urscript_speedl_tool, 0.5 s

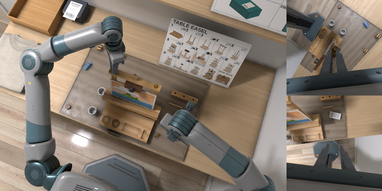R 122 1089 151, 0 100 0, 80 0 -60, 34. L -129 1099 442, -8 98 -20, -37 16 92, 12. Camera 1455, 0 96 28, 100 0 0

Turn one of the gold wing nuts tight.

speedl(in_tool([0.000, 0.000, 0.000, 0.00, 0.00, 0.00]), a=5) # right
rq_move(187) # right
speedl(in_tool([0.000, 0.000, 0.000, 0.01, 0.00, -0.03]), a=5) # left
rq_move(167) # left
